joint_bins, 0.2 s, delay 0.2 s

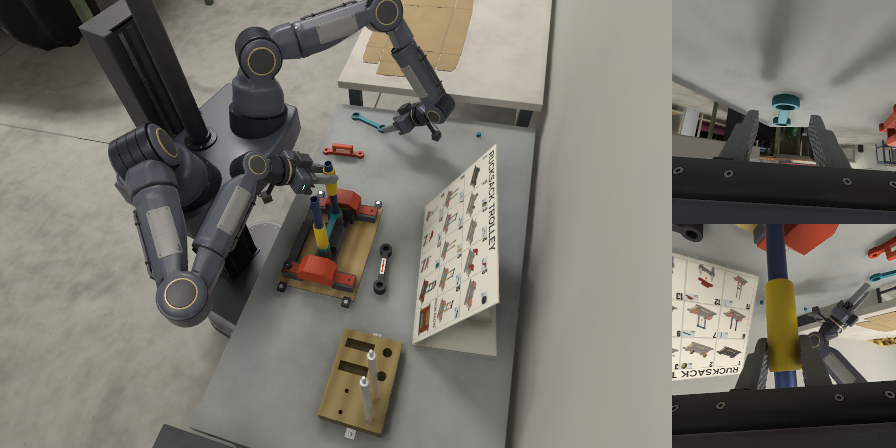R joints 39 95 67 140 33 -59 52, 344 68 236, 41 71 -57, -87 50 0, 29. L joints 48 71 15 70 -60 86 -5, 289 489 41, -76 9 -64, -12 -99 0, 50. Torso joints 586. Base. Camera 855 -544 1095, -39 46 -80, 84 54 -10

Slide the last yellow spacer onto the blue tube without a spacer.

138 138 110 120 109 138 125 1 128 128 128 128 128 128 128 116 129 128 128 128
